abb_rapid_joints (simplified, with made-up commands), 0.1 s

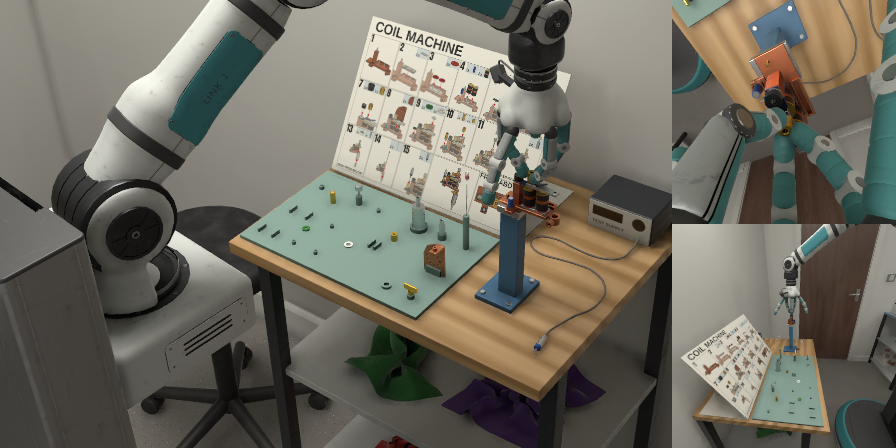R joints 13 42 80 -1 58 62, 672 -141 248, -1 -1 -100, 27 -96 1, 6, tips 0 -10 147, 100 -32 140, 7 10 146, -7 10 146, -89 -29 145. Torso joints 789. Base. Camera -444 -944 1162, 54 60 -59, 71 -70 -6
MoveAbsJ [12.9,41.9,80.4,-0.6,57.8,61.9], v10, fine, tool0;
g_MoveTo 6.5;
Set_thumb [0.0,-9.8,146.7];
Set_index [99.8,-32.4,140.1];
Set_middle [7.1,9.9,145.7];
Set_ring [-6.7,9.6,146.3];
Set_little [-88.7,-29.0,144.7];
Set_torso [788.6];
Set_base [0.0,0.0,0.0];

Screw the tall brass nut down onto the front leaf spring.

MoveAbsJ [13.0,42.0,80.2,0.0,57.8,87.5], v30, fine, tool0;
g_MoveTo 0.0;
Set_thumb [0.0,1.4,140.4];
Set_index [99.7,-32.3,140.5];
Set_middle [-1.8,2.1,139.0];
Set_ring [1.7,-0.4,139.1];
Set_little [-88.8,-29.0,144.7];
